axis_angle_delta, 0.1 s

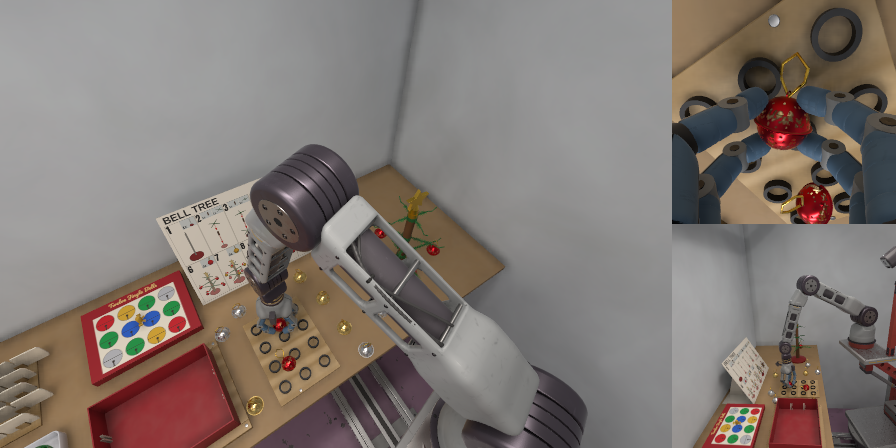R 724 63 34, -5 5 -100, -69 -72 -1, 19, tips 19 -18 145, 18 17 146, -18 17 145, -18 -18 146. Base. Camera 360 223 939, 43 -46 -78, -73 -68 0

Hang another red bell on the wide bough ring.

position: 0.0 -0.9 2.6; rotation: -0.33 -0.21 0.92 3.4; gripper: 0.4; thumb: 0.0 0.6 -0.2; index: 0.0 -1.1 -0.4; middle: 0.0 -1.0 -0.3; ring: 0.0 1.1 -0.4
